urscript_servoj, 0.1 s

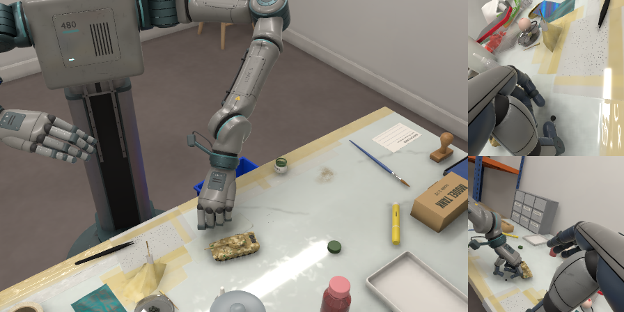R joints 143 57 33 112 13 -33 -47, 512 -73 999, -6 59 -81, 66 63 41, 93, tips 15 -10 122, 21 103 119, 4 105 123, -13 105 119, -28 101 98. L joints 102 57 56 102 -89 -33 25, 572 175 761, -1 -2 -100, -83 55 0, 10, tips 17 -27 104, 18 -67 105, 6 -36 86, -9 -31 78, -18 -32 69. Torso joints 716. Camera 1303 -7 1565, -74 24 -63, 32 95 -1
servoj([2.4970, 0.9872, 0.5775, 1.9563, 0.2242, -0.5707, -0.8256]) # right
rq_move(0) # right
set_thumb([0.015, -0.010, 0.122]) # right
set_index([0.021, 0.103, 0.119]) # right
set_middle([0.004, 0.105, 0.123]) # right
set_ring([-0.013, 0.105, 0.119]) # right
set_little([-0.028, 0.101, 0.098]) # right
servoj([1.7822, 0.9871, 0.9789, 1.7755, -1.5553, -0.5817, 0.4357]) # left
rq_move(229) # left
set_thumb([0.017, -0.027, 0.104]) # left
set_index([0.018, -0.067, 0.105]) # left
set_middle([0.006, -0.036, 0.086]) # left
set_ring([-0.009, -0.031, 0.078]) # left
set_little([-0.018, -0.032, 0.069]) # left
set_torso([0.716])

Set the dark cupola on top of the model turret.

servoj([1.7825, 0.9878, 0.9786, 1.7768, -1.5605, -0.5805, 0.4396]) # left
rq_move(242) # left
set_thumb([0.017, -0.030, 0.104]) # left
set_index([0.018, -0.063, 0.105]) # left
set_little([-0.018, -0.032, 0.071]) # left
